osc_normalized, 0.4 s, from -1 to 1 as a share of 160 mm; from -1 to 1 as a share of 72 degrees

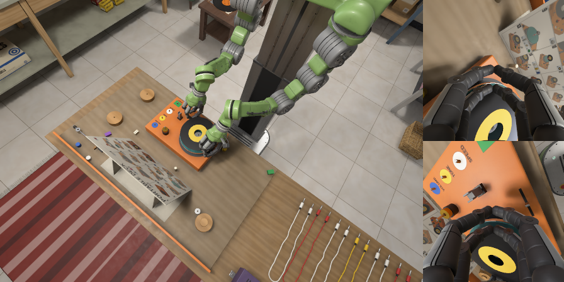R 463 -172 136, 27 -6 -96, -82 51 -26, 0, tips 19 -8 146, 18 5 146, -18 6 146, -18 -7 146. L 576 14 144, 55 -5 -83, 68 -55 48, 0, tips 18 7 146, 18 -6 146, -18 -8 147, -18 5 146. Base. Camera 934 210 1114, -39 -20 -90, -61 78 10

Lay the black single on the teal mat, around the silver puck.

[-0.006, 0.006, -0.077, -0.032, -0.071, 0.001, 1.00, 0.000, 0.000, 0.000, 0.000, 0.000, 0.000, 0.000, 0.000, 0.000, 0.000, 0.000, 0.000, -0.008, 0.012, -0.061, -0.033, -0.077, -0.002, 0.99, 0.000, 0.000, 0.000, 0.000, 0.000, 0.000, 0.000, 0.000, 0.000, 0.000, 0.000, 0.000, 0.000, 0.000, 0.000]
